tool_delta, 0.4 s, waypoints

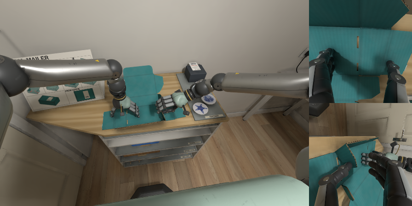R 38 527 393, -81 57 -13, -54 -82 -18, 40, tips 0 -30 145, 23 28 147, 0 28 146, -23 28 147. L -171 591 412, -1 100 0, -99 -1 -14, 126, tips 0 76 145, 23 -74 146, 0 -74 147, -23 -74 146. Base. Head -8 50. Camera 609, 0 77 64, 100 0 0

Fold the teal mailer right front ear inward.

R526511534500500500499t500502499i500500500m500500501r500499500 L503501507496500501500t500500500i500507503m500503501r500500500 B500500500 E500500
